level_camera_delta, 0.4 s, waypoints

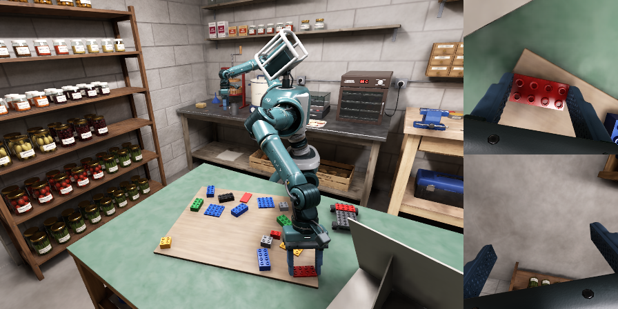R -55 379 1633, 0 100 0, -13 0 -99, 110. L 173 571 473, -1 96 -27, -100 -1 0, 63. Base. Camera 597, -2 41 91, 100 5 0

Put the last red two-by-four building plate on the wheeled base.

R500500500 L513464513500502500490
